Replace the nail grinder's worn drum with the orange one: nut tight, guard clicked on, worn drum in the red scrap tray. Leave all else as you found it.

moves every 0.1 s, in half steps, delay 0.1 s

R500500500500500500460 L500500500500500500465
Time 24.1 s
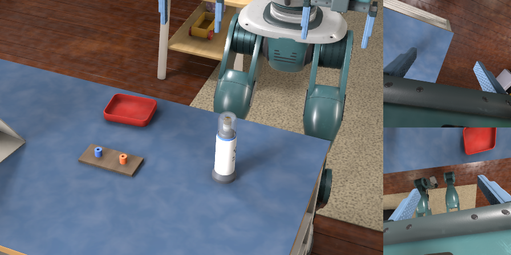C537 R498670559500600501404500528110e442625608 L571663534499600500596501473110e645621542

R503502493500510500460 L495508498507494505500
R507504479500526500460 L486518492517484512500
R510506467500534500460 L481526487521478516500
R511506465500536500500 L480528487523478517500
R512506468500538500500 L480526487523478517500
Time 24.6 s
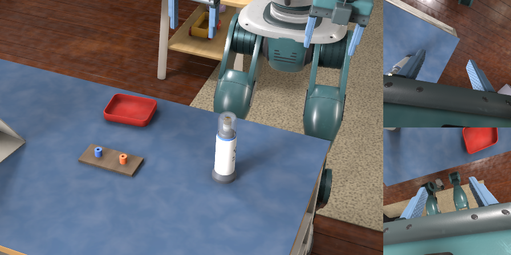C537 R500671554500600501411500546075e444625605 L568667532490599512598512485076e645625541

R511506470500538500500 L480524487523476517500
R510506467498538499500 L480524487522476519500
R510506467498536499500e517490481 L480524487522478519500
R512506468500536500500 L480524487521478516500
R512504468500538500500 L480524487521478516500
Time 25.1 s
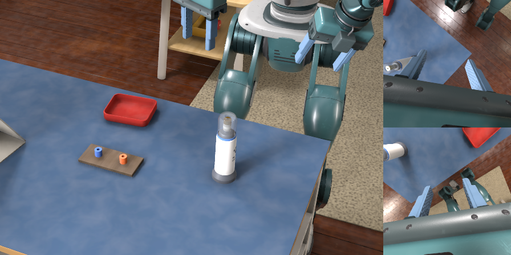C537 R503673545500600501433500574058e448623598 L562674528470591529595528511075e648634540

R509506469500538500500 L480524485523478517500
R509506469498536499500 L480524485523476517500
R512506468498536499500 L479524484522476519500
R512506468500538500500 L479522484522478519500
R510506467500538500500 L480522485523478517500
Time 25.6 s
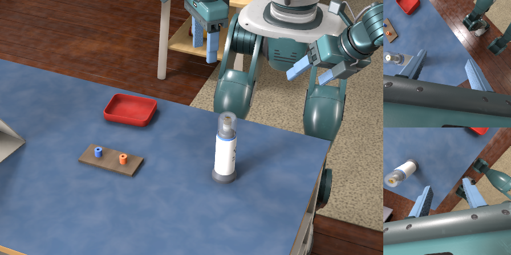C537 R506674537501600501464500593058e454622592 L556680524449577538584538538075e650643539

R510506467500536500500 L479522484523478517500
R509504469500536500500 L479522482523476517500e505528502
R511506470498536499500e525490483 L479522482523476517500
R512506468498536499500e525492483 L479522482523478517500
R510504467499538502500 L482522481522478519500
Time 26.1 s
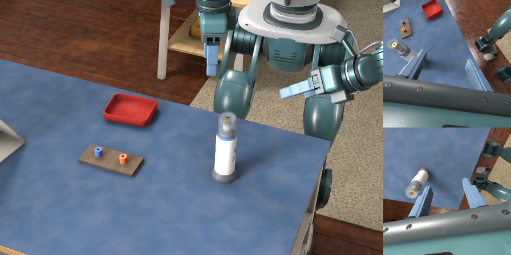C537 R509676527501600500502500600058e462621586 L550687519427556540565538566075e651654540

R510506467500538500500 L480522480522476519500
R512506468500536500500 L480520480521476516500
R509506469500536500500 L480522480521478516500
R509506469498538499500 L480522480522478519500
R512506468498538499500 L482522481522478519500
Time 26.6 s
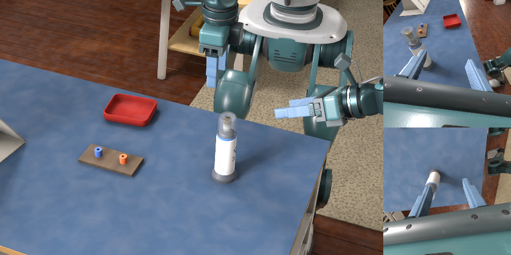C537 R511677519500600501534499594058e468622581 L545692514413537533546532583075e651662541

R512506468500536500500 L483520479523476517500
R512506468500536500500 L481520479523476517500
R509506469499538502500 L481522479523478517500
R509506469499538502500 L484522478523478517500
R510506467500536500500 L484522478523476517500
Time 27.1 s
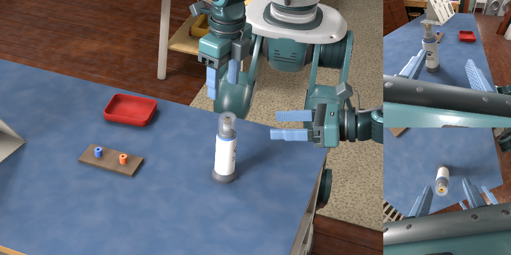C537 R514679510500600500565500576058e476623576 L540698508403516520522517596075e650674544

R510506467498536499500 L484522478523476517500
R510506467498536499500 L484522478523478517500
R508504477500528500500 L488516484516484514500
R504502491
L498500499502498501500
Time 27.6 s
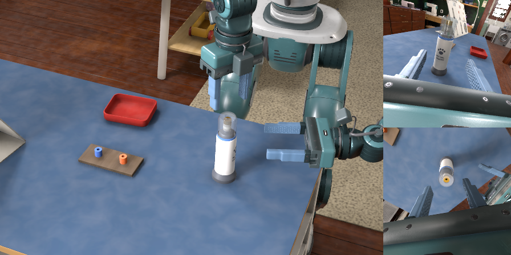C537 R517681503500600500584500553058e485626571 L537703502400500503503500600075e647685548

hold
L500500500500500500485
R500508500 L480500500
R500522500 L448502499
R498532499 L427502496e443504481
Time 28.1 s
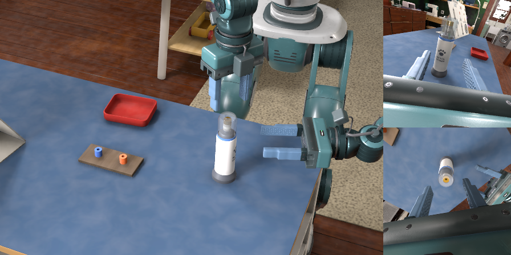C537 R517683503500600500584500554058e485627571 L531703502400500503503500600060e643687547

R499534497 L425504496e438502482
R499534497 L435502498e445504487
R500534500 L446502498e455504493
R500532500 L459502499e464502493
R498532499 L467500501
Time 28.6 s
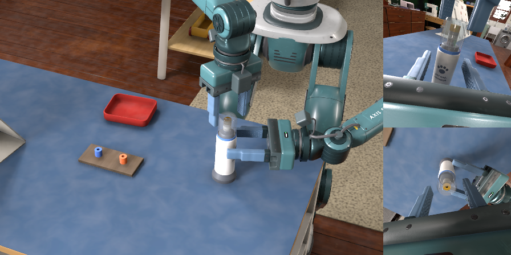C537 R516691502500600500584500554058e484630570 L516704501400500503503500600060e630687544

R500524500 L478500499
R500510500 L491500500
hold
R500500500500500500460 L502500501500498500460
R500500500500500500460 L500500500500498500460
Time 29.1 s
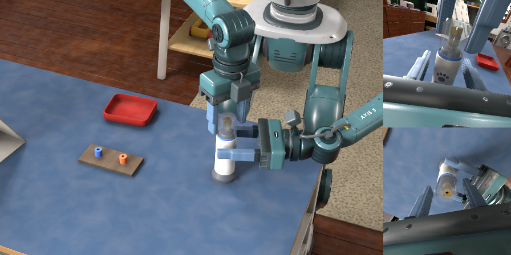C537 R516695502500600500584500554055e484633570 L512704501400500502502500600058e626688543

R500500500500500500460 L500500500500500500460
R500500500500500500460 L500500500500500500460
R500500500500500500463 L500500500500500500460
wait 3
R500490500
R500478500
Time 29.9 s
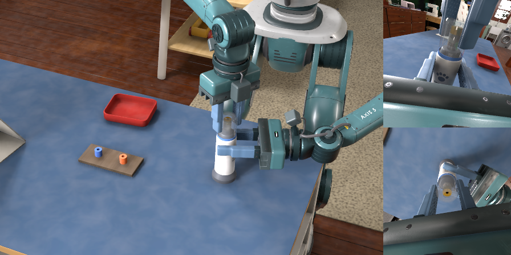C537 R516695502500600500584500554036e484633570 L512704501400500502502500600040e626688543

R500470500
R500474500
R500486500
hold
hold
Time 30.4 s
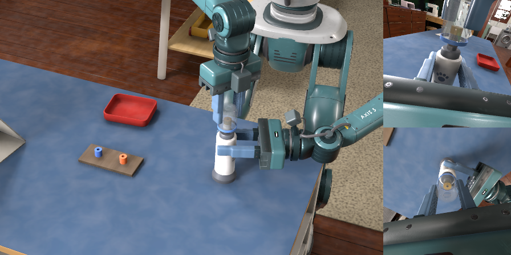C537 R516689502500600500584500554036e484630570 L512704501400500502502500600040e626688543

R500500500
R500496500500502500500
R499474502500516500500
R499452508500530500500
R488456532500534500500e470458524
R479474558500534500500
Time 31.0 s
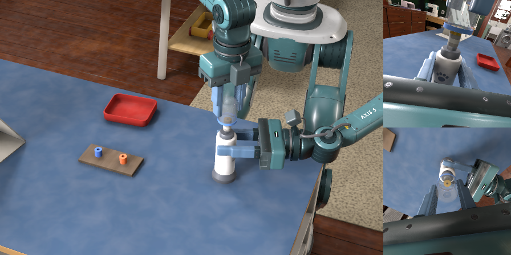C537 R516684503500600500590500543036e484627571 L512704501400500502502500600040e626688543

R471496577500536500500
R470514583500536500500
R473540571500536500500
R479564557501536498500
R484586546503534499500
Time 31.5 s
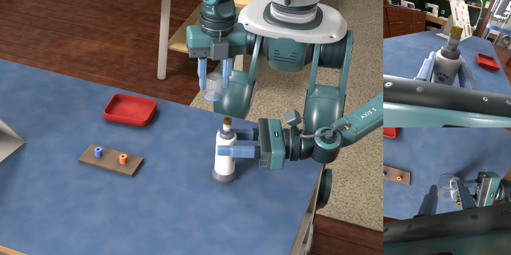C537 R509685522500600499599501511036e466620583 L512704501400500502502500600040e626688543

R486594537502534501500
R487594534500536500500e483524504
R489592530498536499500
R493586521500534500500
R495576511500530500500
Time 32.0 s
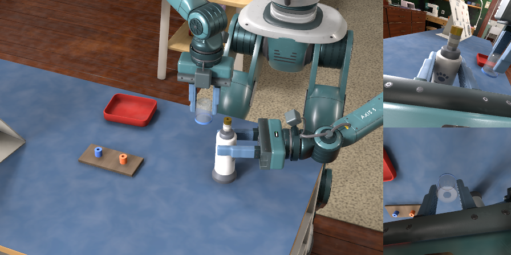C537 R505710532500600500597500477036e460626585 L512704501400500502502500600040e626688543

R498554504500520500500
R499534502500510500520
R500514500
R500504500
hold
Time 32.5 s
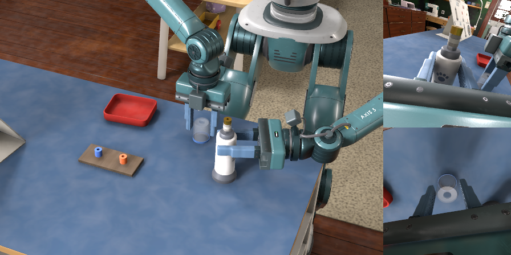C537 R505723534499600500592501462055e460633583 L512704501400500502502500600040e626688543

hold
hold
R500468500500516500500
R502434496498532499472
R505420489498538499500
R506420481500538500500e513456506
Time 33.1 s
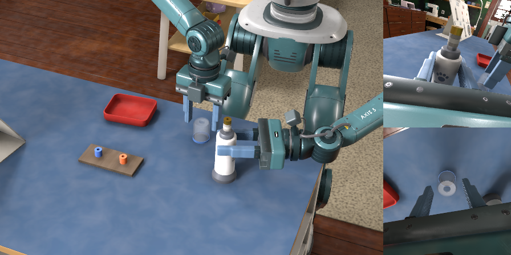C537 R505716534500600500587500451052e459629584 L512704501400500502502500600040e626688543

R510420472503536499500e522458499
R513418466501536498500
R514422463500538500500
R516430459500538500500
R518448449500536500500
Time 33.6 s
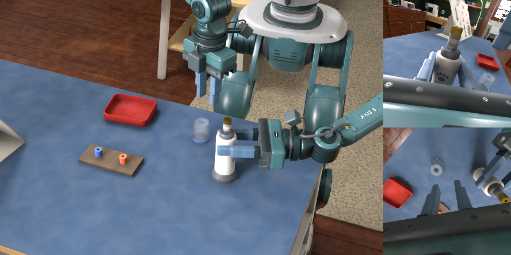C537 R508694526500600500565500424028e465618584 L512704501400500502502500600040e626687543

R521468442500536500500
R524486436500536500500
R525498432500536500500
R523508438500534500500
R519512447500528500500
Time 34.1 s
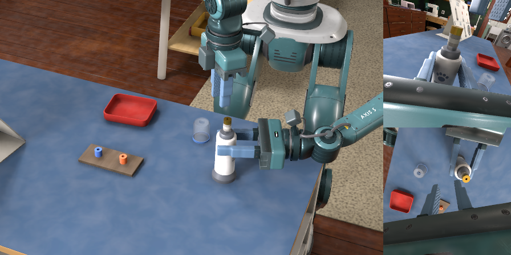C537 R514686510500600500534500406028e479619575 L512704501400500502502500600040e626688543

R509508469498516499500
hold
hold
R500500500499500502500
R501500498
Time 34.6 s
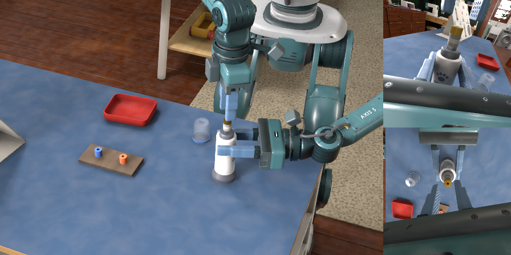C537 R516687502501600500522500402028e487624571 L512704501400500502502500600040e626687543

hold
hold
R500510500
R500520500
R500524500
